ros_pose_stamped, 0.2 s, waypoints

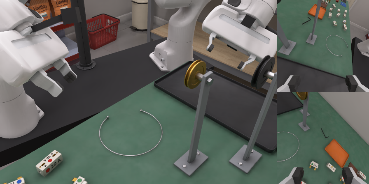R 460 -273 276, 60 42 -68, 77 -54 35, 68. L 458 163 191, 16 -77 -62, -86 -41 30, 80. Camera 851 -369 546, -67 43 -61, 54 84 0
right_pose: {position: {x: 0.4598, y: -0.2733, z: 0.2762}, orientation: {x: -0.781, y: -0.480, z: -0.398, w: 0.021}}
right_gripper: {position: 0.0679}
left_pose: {position: {x: 0.4584, y: 0.1633, z: 0.1912}, orientation: {x: 0.793, y: -0.424, z: 0.279, w: 0.336}}
left_gripper: {position: 0.0800}

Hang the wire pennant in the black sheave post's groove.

right_pose: {position: {x: 0.4607, y: -0.2544, z: 0.2397}, orientation: {x: -0.803, y: -0.466, z: -0.368, w: 0.042}}
right_gripper: {position: 0.0489}
left_pose: {position: {x: 0.4524, y: 0.1707, z: 0.1912}, orientation: {x: 0.793, y: -0.424, z: 0.279, w: 0.336}}
